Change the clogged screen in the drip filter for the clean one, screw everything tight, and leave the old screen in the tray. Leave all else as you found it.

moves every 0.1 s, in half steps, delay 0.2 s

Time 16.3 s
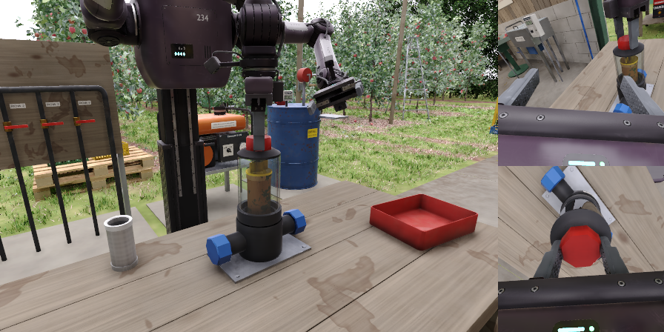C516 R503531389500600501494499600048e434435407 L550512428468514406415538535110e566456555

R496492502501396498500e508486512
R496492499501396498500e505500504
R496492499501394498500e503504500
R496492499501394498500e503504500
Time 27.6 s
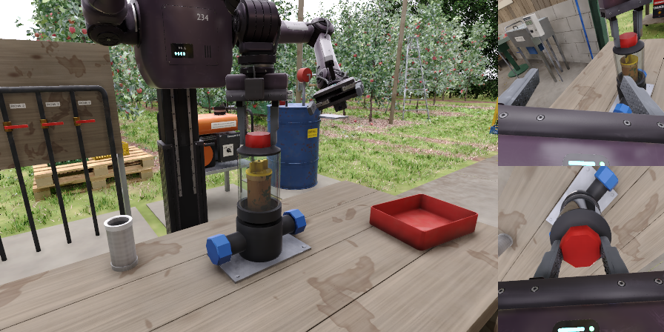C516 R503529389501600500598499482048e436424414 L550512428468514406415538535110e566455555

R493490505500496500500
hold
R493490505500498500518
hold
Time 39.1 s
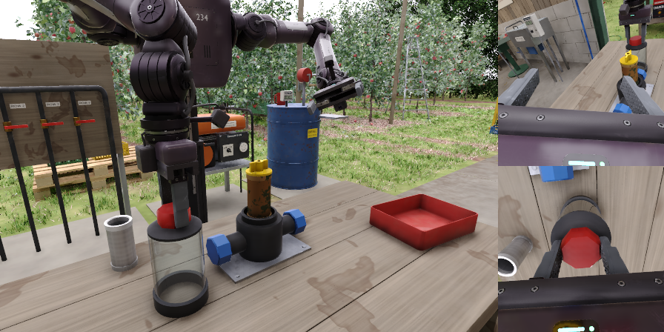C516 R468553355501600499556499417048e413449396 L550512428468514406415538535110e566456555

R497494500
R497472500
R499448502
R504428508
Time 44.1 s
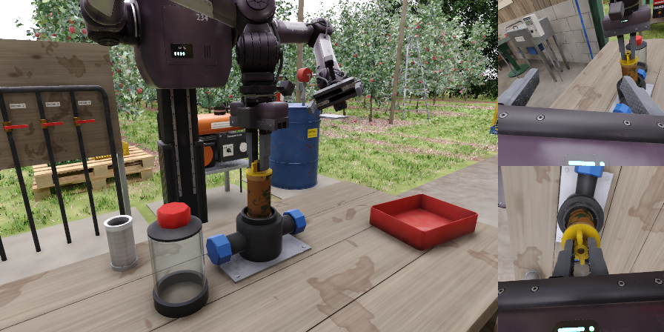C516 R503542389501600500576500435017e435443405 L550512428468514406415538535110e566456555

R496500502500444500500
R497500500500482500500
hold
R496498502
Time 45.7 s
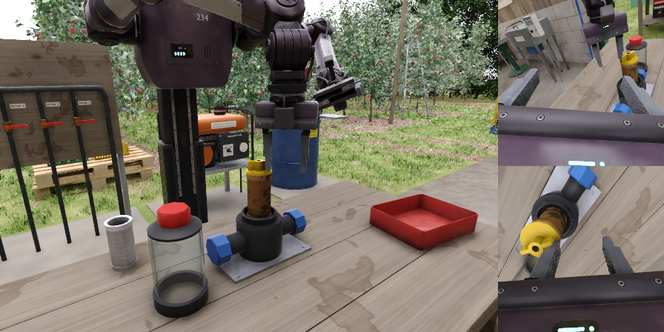C516 R516542385500600500596500473056e450446416 L550512428468514406415538535110e566456555

R460498524500516497500
R451498503501516498500
R450498482502516501500
R458498463500516500500
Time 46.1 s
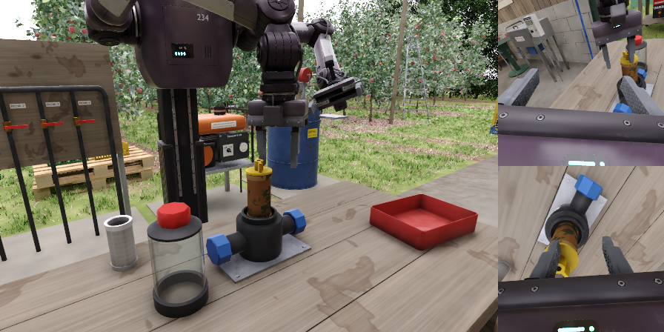C516 R512542392501600500592499462056e444443411 L550512428468514406415538535110e566456555

R474498453500514500500
R492498447500514500500
R513498456500514500500
R530498470500514500500
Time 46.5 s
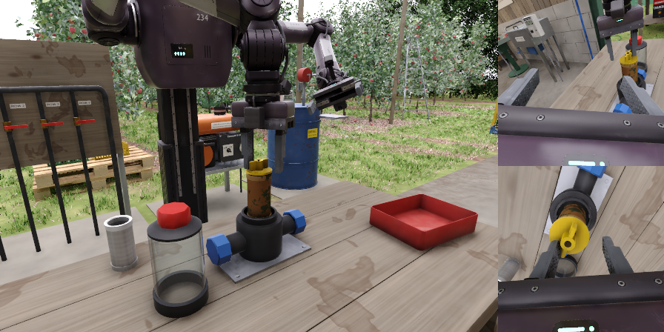C516 R505542384501600500587500451056e438443407 L550512428468514406415539535110e566456555

R541498495498516499500
R541498516498516499500
R530496535500514500500
R514496546500514500500
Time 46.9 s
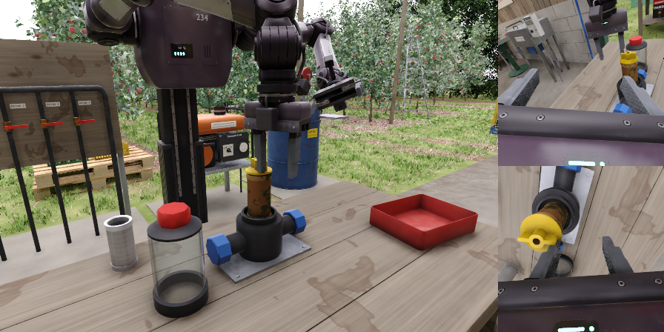C516 R512542379501600500581500441056e446447412 L550512428468514406415538535110e566456555

R493498546500516500500
R471500538500516500500
R455500520500514500500
R445498501501514498500
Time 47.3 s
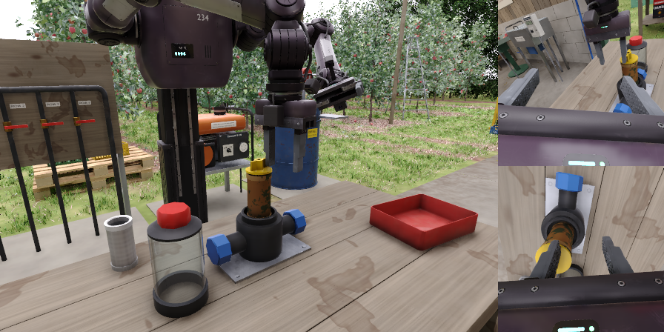C516 R514541388500600500573500432056e447447413 L550512428468514406415538535110e566455555

R447498479501516498500
R455498463500516500500
R473498454500516500500
R493498452500516500500
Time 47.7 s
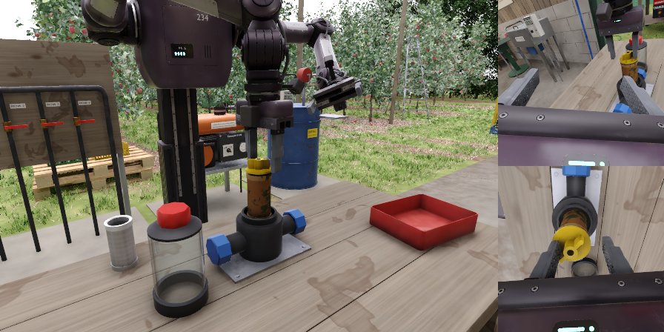C516 R504541386501600500565500424056e436445406 L550512428468514406415539535110e566456555

R516498462500514500500
R530498476499512502500
R523498491499508502500
hold
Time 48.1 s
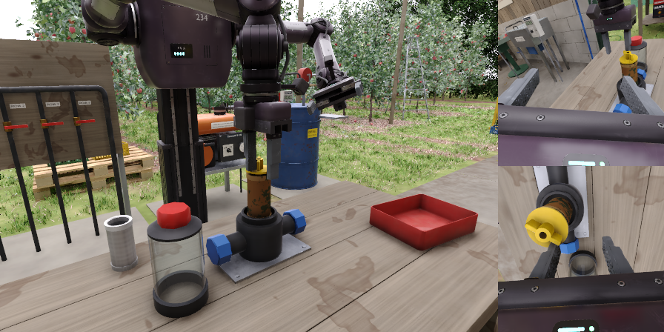C516 R505541377500600500556500417056e438447406 L550512428468514406415539535110e566456555

hold
hold
R494498501
hold
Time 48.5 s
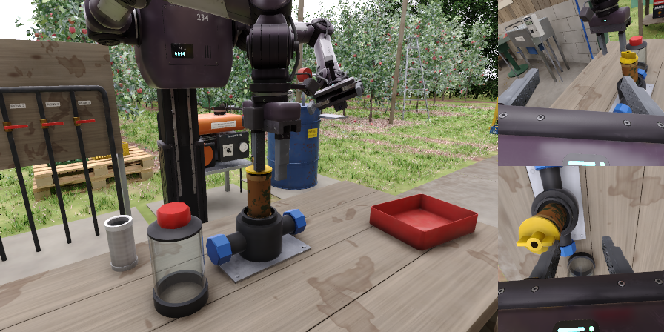C516 R507541376500600500554500416056e443449409 L550512428468514406415538535110e566456555

R496498502
hold
hold
hold
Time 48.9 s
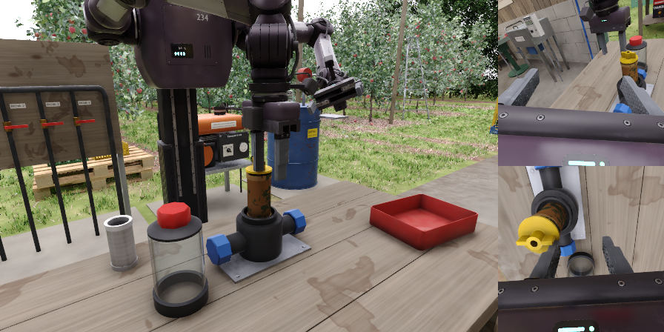C516 R507541376500600500554500416056e443449409 L550512428468514406415538535110e566456555

R514498511501506498500
R533498522501514498500
R531498538498516499500
R514498546498514499500
R488500542500514500500
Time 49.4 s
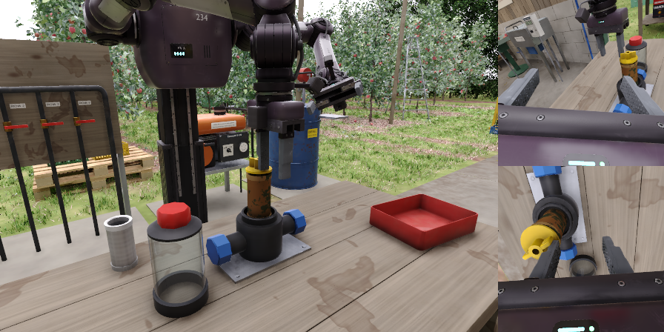C516 R511541378500600500549500413056e446450411 L549512428468514406415539535110e566456555

R465498536500516500500
R449498520500516500500
R440498500501516498500
R443498481503516500500
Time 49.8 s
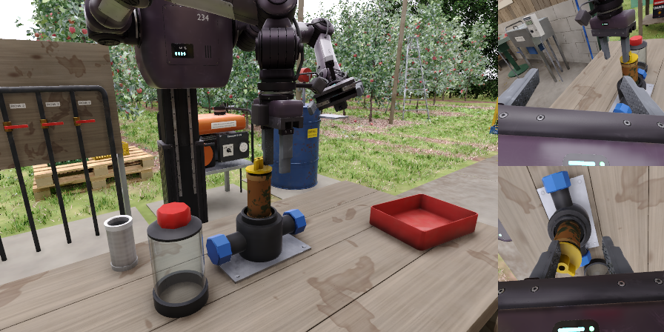C516 R510541386500600499539499408056e441449408 L550512428468514406415538535110e566456555

R454498467502514501500
R478498458500514500500
R499498455500516500500
R521500465499516502500
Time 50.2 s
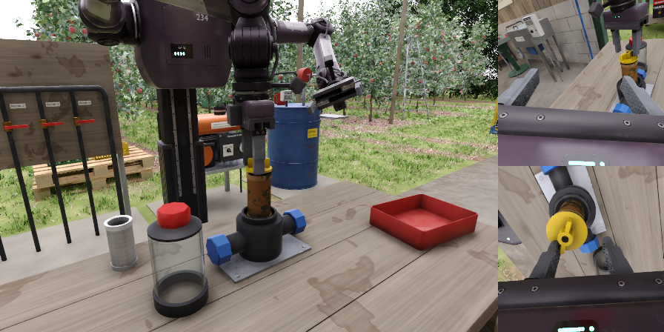C516 R499541383501600500528500404056e430448402 L550512428468514406415539535110e566456555

R537500481499514502500
R544498503498514499500
R542496519498514499500
R526496534498516499500
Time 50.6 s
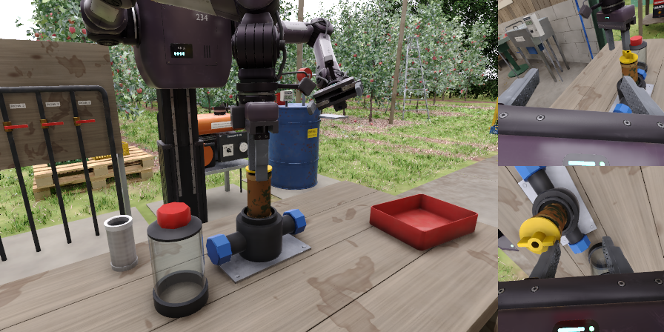C516 R503541375500600501516501401056e438451406 L550512428468514406415538535110e566456555

R506498544498516499500
R481498544501516498500e476488485
R461498538501516498500
R445498522500514500500
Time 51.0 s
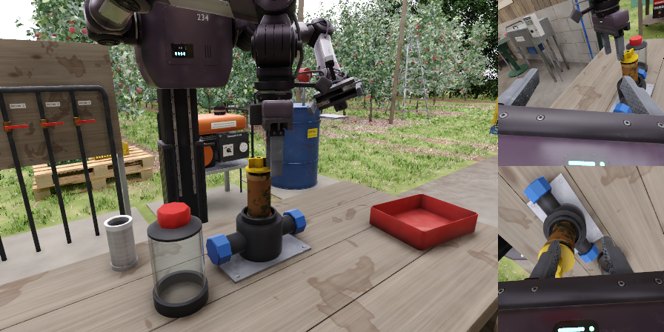C516 R510540381500600499505499400056e442451408 L550512428468514406415538535110e566456555

R441498506500514500500e449488476
R451498490502512501500e471484489
R470498486502510501500e491490498
R499498502
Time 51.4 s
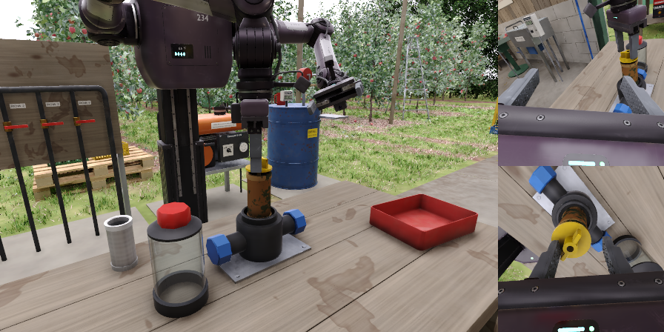C516 R500540386501600499493499400056e430448402 L550512428468514406415538535110e566456555

R519500521
R527500527
R525498523
R513498513
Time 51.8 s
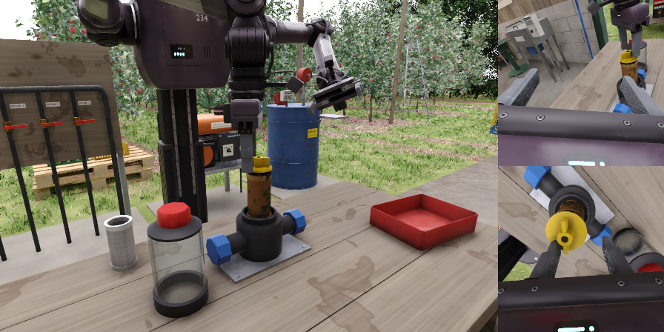C516 R499540386500600500488500401056e430447402 L550512428468514406415538535110e566456555

hold
hold
R496498502501500498460
R497498503500500500460
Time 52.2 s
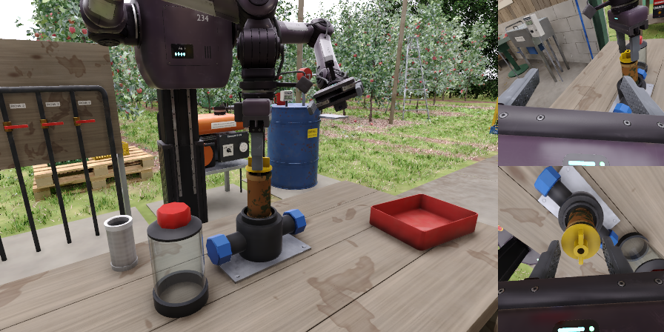C516 R503540389500600500488500401056e433447404 L550512428468514406415538535110e566456555

R497498503500500500460
hold
hold
R497498500498500499460
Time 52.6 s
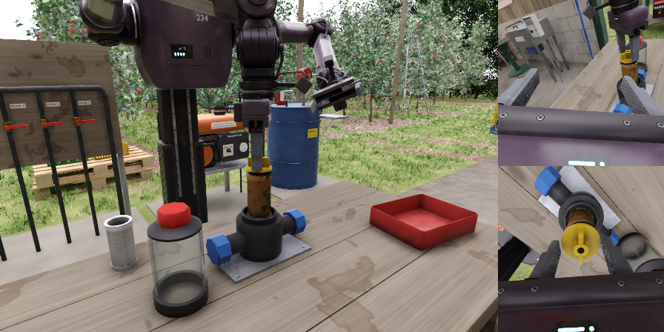C516 R503540389500600500488500401056e433447404 L550512428468514406415538535110e566456555

R497498500498500499468
R496498502500500500500
hold
hold
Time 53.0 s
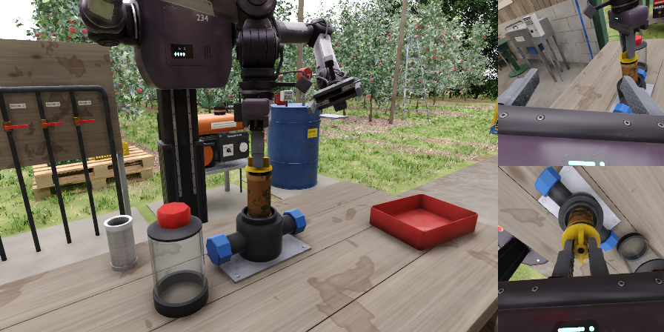C516 R503540389501600500488500401018e433447404 L550512428468514406415538535110e566456555

R496498502500498500500
R496494502500484500500
R496492502500466500500
R496490502500434500500
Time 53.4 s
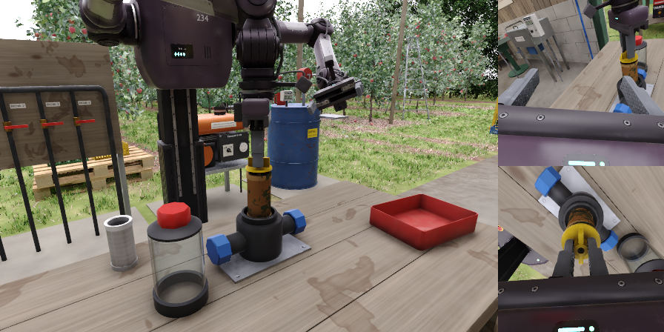C516 R503540389500600500489500401017e433447404 L550512428468514406415538535110e566456555

R496490502500406500500
R496490502500394500500
R496490502500398500500
R496490502500438500500
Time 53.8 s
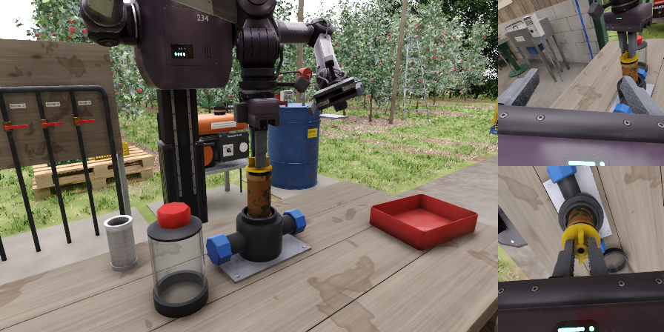C516 R503540389500600500536500407017e434443405 L550512428468514406415538535110e566456555

R496496502500480500500
hold
R497502500500500500500
R496496502 L494500498500500500470
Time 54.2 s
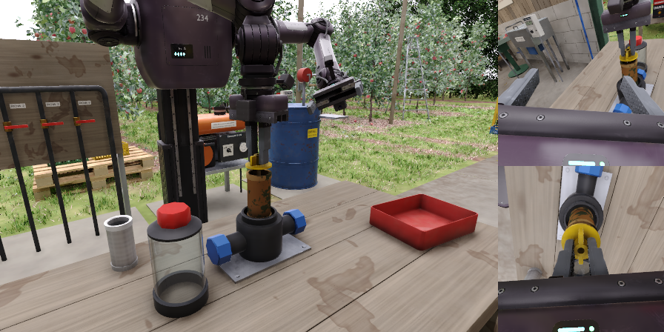C516 R503539389500600500576500435017e435439406 L550512429468514406415539535110e566456555

R496482502500506500500 L478508492506494502500
R493464499500512500500 L456518484511488506500
R482452490500520500500 L437528476516486508500
R468448479500526500500 L425536469521482509500
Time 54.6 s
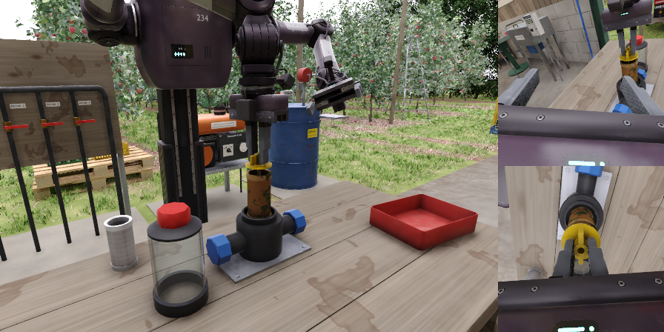C516 R503538389500600500575500434017e434439406 L548513427469515406414537534110e567457555

R448464459500528500500 L420538465522480511500
R431486448500530500500 L417540465523480513500
R423496442500534500500 L417540465523478513500
R423498442500534500500 L419540466524478512500
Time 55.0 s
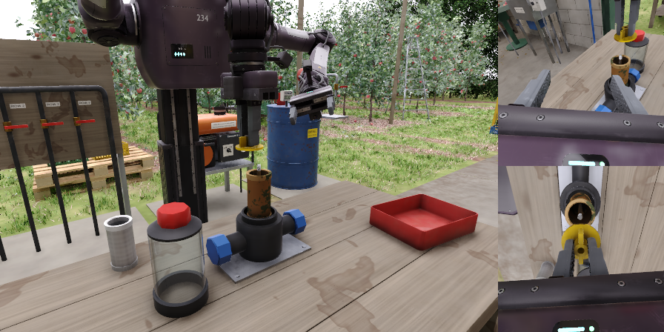C516 R498529386500600500564500423017e427434405 L535520421479525405408527528080e568468550

R425500443500532500500 L423542465522480511500
R425500443500532500500 L425546462522480511500
R425498443500532500500 L436552452524478512500e459594412
R425498443500532500500 L446554443523480513500
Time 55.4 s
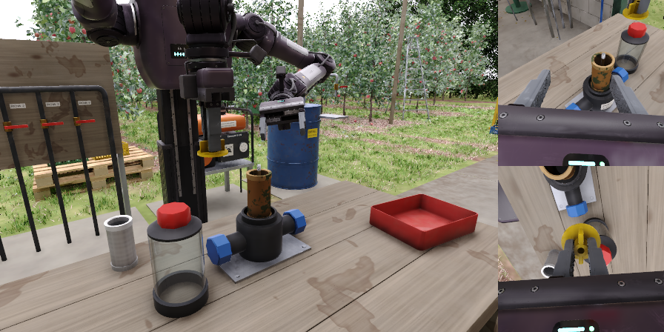C516 R480528371500600500540500408017e414435400 L515530412492541409402512514080e565491538

R429500444499530502500 L464558434520484511500
R436500452499528502500 L481558429515486507500
R450498464500522500500 L492552434507492504500
R464496475500516500500 L499546442
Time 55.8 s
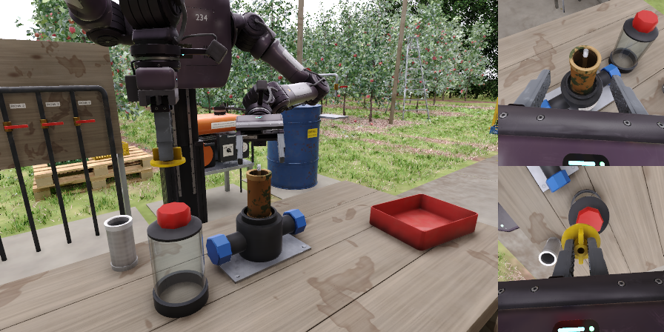C516 R464528357500600500516500401017e405436398 L504543399500555417400502501080e555509519

R482496490 L503534456
R496498499 L501522470
R500498503 L501510486
R500498503500502500500
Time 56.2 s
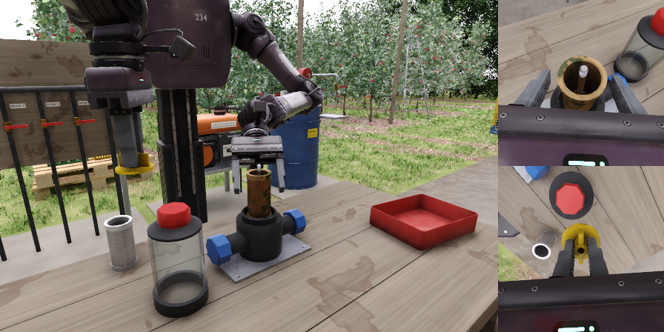C516 R456528351500600500504500400017e401437398 L503554385502558419400500497080e548514507

hold
hold
hold
hold
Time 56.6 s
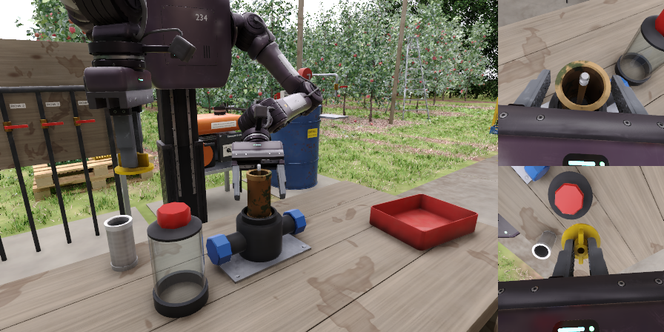C516 R456528351500600500503500400017e401437398 L503555383502558419400500498080e547514506

R502498504 L500498503
R503498505 L501496506
R503498505
R501498506
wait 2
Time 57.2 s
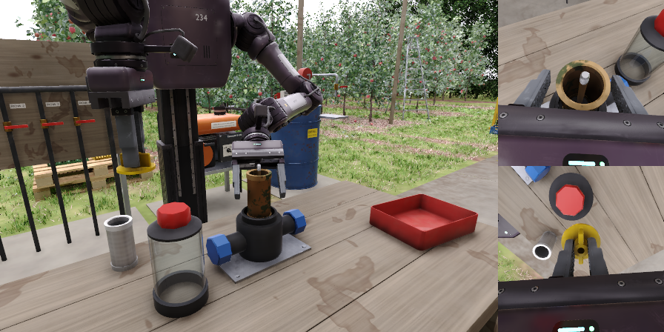C516 R457528351500600500503500400017e401437398 L503555383502558419400500498080e548514506

L499500502500500500465
hold
hold
hold
hold
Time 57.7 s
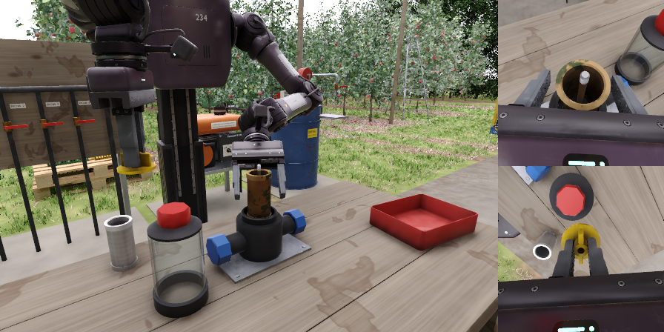C516 R457528351500600500503500400017e401437398 L503555383502558419400500498074e547514506

hold
L500492503
L500474503
L500452503
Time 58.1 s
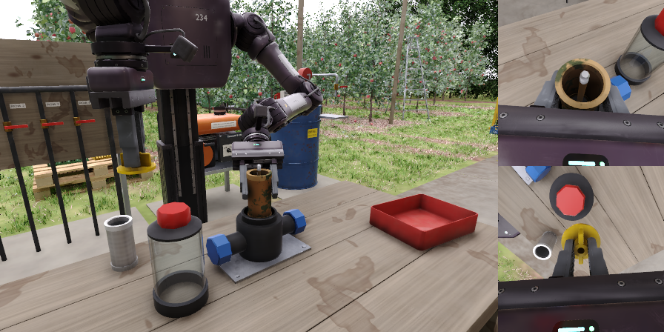C516 R457528351500600500503500400017e401437398 L503555383502558419400500498048e547514506

L499428502
L500408503
L500398503500496500500e488506483
L510400503500492500500e477514481
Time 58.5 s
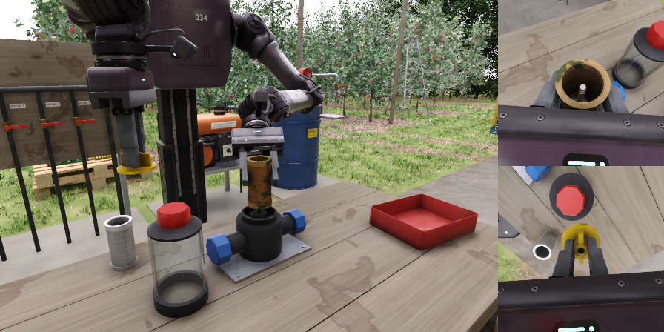C516 R457528351500600500503500400017e401437398 L503548383502558419400500497048e549513506

L539414512500486500500e479514491
L569436520500482500500e488512505
L589474527500480500500e505504525
L601502532500480500500e522492542
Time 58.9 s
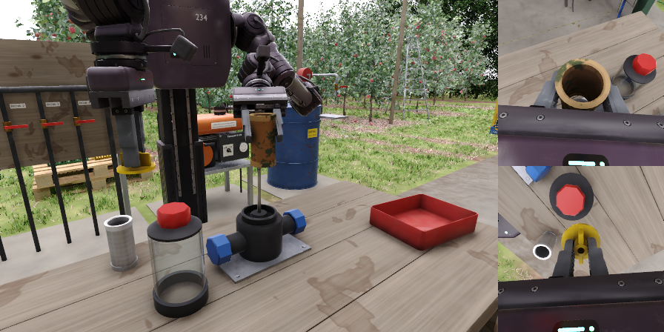C516 R456528351500600500503500400017e401437398 L507524384507558419400500491048e546515503

L604518531500482500500e532484552
L604524531500482500500e532480552
L601528532500480500500e529478550
L599528530498480499500e526476547
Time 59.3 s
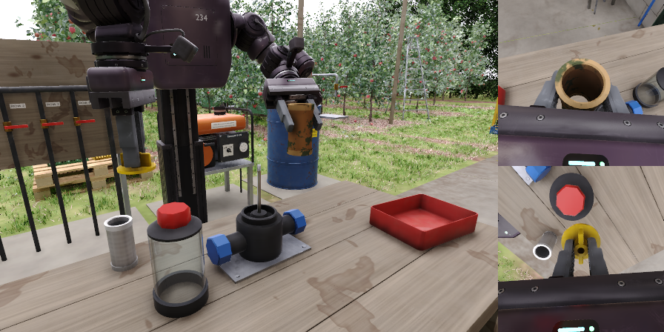C516 R457528351500600500503500400017e401437398 L529523390519558421403500477048e549514513

L599530530500480497500
L599530530501480498500
L599528530500480500500
L598530532500482500500
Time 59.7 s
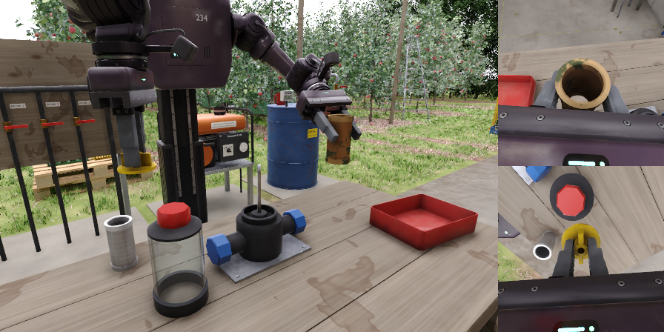C516 R457528351500600500503500400017e401437398 L551530397531558425407500462048e556509524

L598532532500482500500e506488524
L597536531500480500500
L592544530500480500500
L586550527498480499500
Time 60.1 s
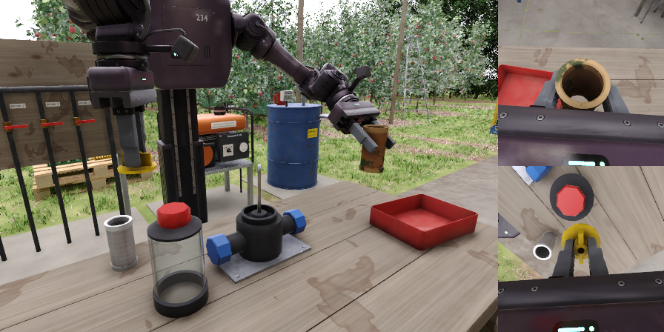C516 R457528351500600500503500400017e401437398 L571536403540558429413500451048e559504532

L579558527498482499500
L571560525500482500500
L553552521500486500500
L533538514501490498500
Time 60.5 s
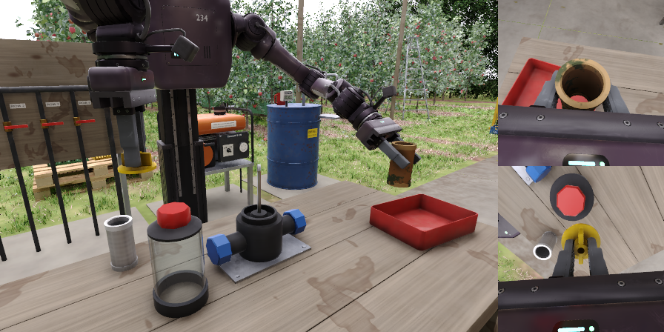C516 R457528351500600500503500400017e401437398 L594549409551558437422500437048e559503534

L513518506
L500502503500498500500
hold
hold
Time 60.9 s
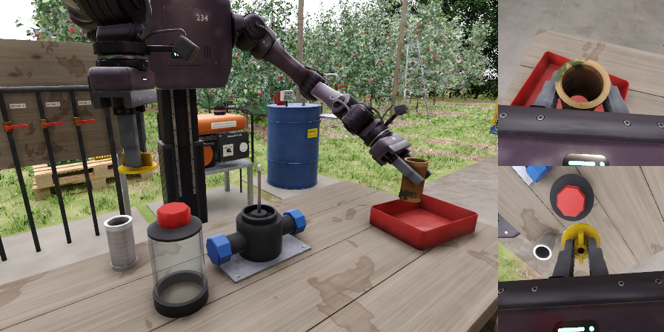C516 R457528351500600500503500400017e401437398 L603558412556558441427500431048e558505532

hold
hold
L496496499
hold
hold
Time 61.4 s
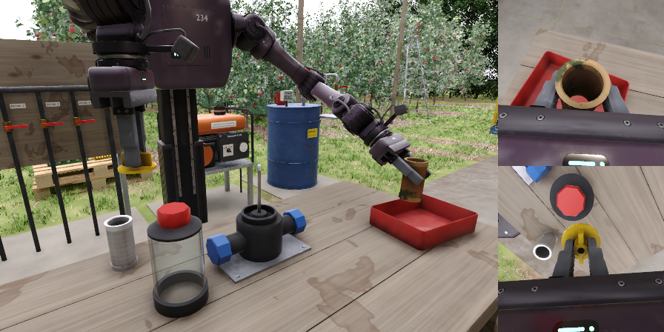C516 R457528351500600500503500400017e401437398 L603558412556558441428500431048e558505532

hold
L497516503
L499536504
L499546502
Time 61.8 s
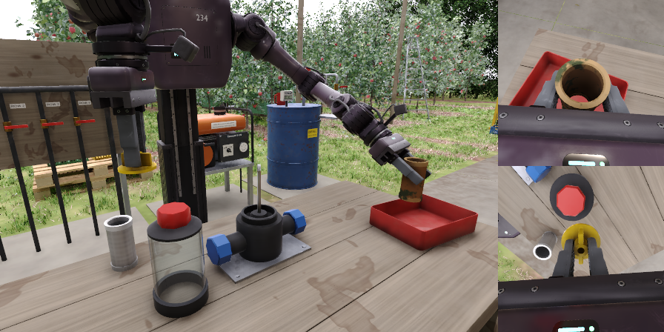C516 R457528351500600500503500400017e401437398 L602558412556558441428500431048e558505532

L497548500
L496546502
L497540503e483520483
L497530503
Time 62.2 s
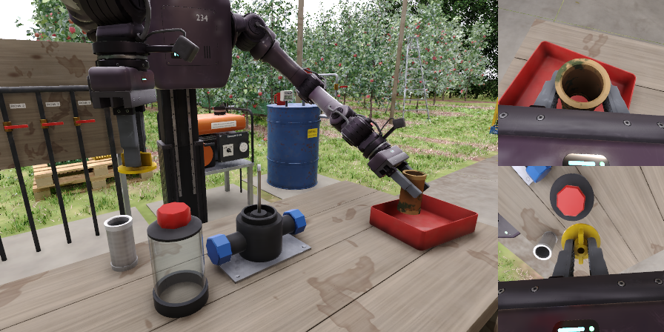C516 R457528351500600500503500400017e401437398 L603567412556559441428500431048e556507530

L497520503
L499508502
hold
hold
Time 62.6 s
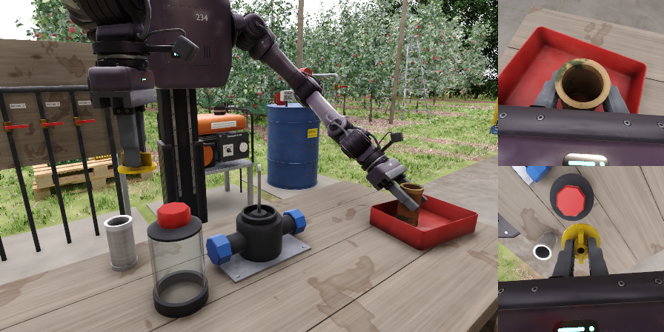C516 R457528351500600500503500400017e401437398 L602575412556558441428500431048e554510528

hold
L499498502500500500527
hold
hold
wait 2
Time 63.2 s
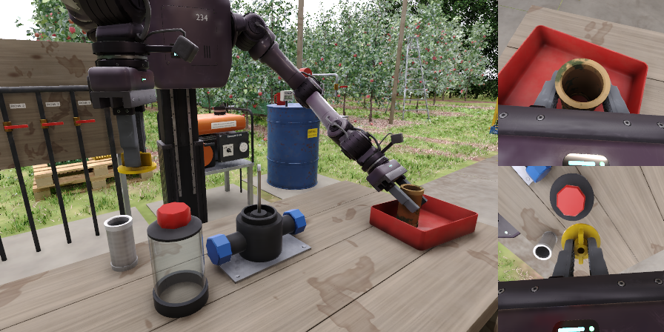C516 R457528351500600500503500400017e401437398 L603575412556559441428500431049e553510528

hold
hold
hold
L494484508500500500504
L483464517
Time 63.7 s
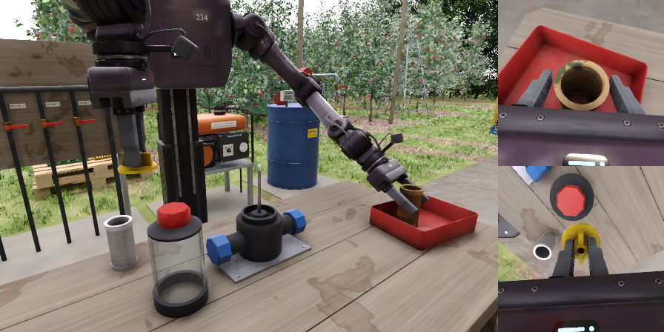C516 R457528351500600500503500400017e401437398 L603575412556558441428500431075e553510528

L473442527498504499500
L462426531498510499500
L444426527500516500500
L423438517500520500500
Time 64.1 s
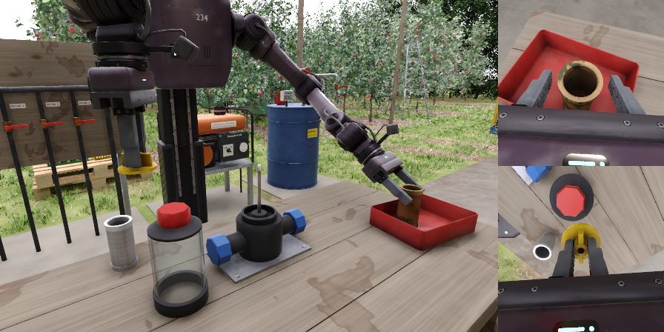C516 R457528351500600500503500400017e401437398 L599568415555558440427500432080e556507534

L408460502500522500500
L398482488500522500500
L392496480500522500500
L393500479498522499500e485528490
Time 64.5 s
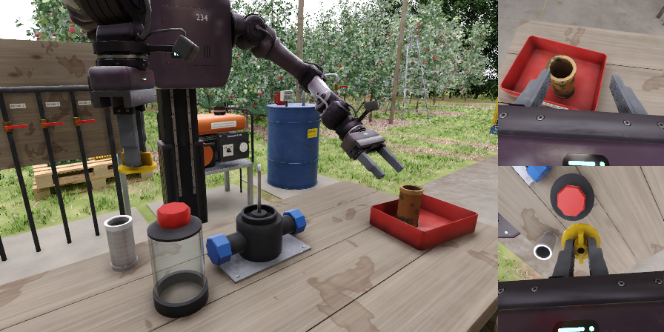C516 R457528351500600500503500400017e401437398 L584555419546558433418500443079e560498543

L393498479498522499500
L390500482499522502500
L393500482499522502500
L393500482500522500500
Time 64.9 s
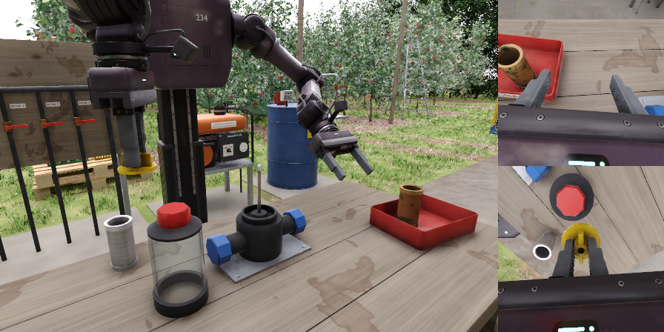C516 R457528351500600500503500400017e401437398 L560555414535558426409500458079e557502542

L393500482498522499500
L393500482498522499500
L393500482500522500500
L393502482500522500500
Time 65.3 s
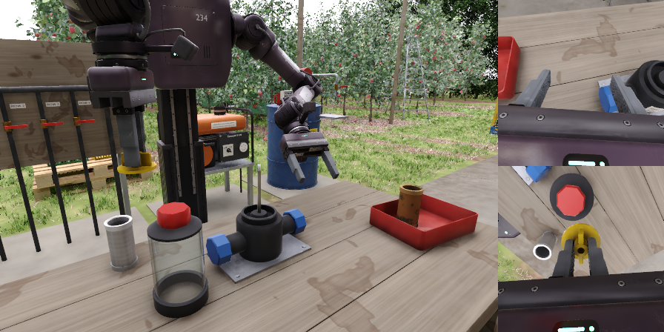C516 R457528351500600500503500400017e401437398 L536555410522557421404500474079e554508537

L393502482499522502500e470534467
L393500485499522502500e466534466
L393500485500522500500
L395500483498522499500
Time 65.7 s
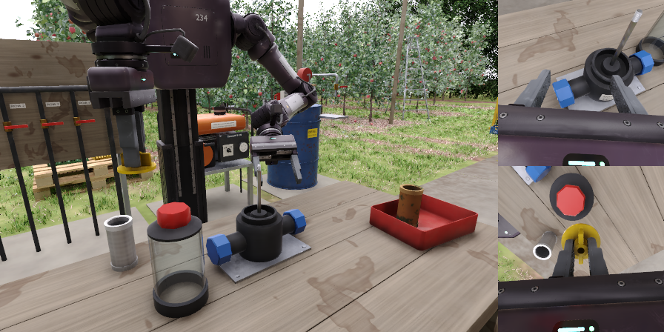C516 R457528351500600500503500400017e401437398 L512556405508557418400500490079e548515531

L392500483497524500500
L393500485499522502500
L395500486500522500500
L393500485500522500500e456522456
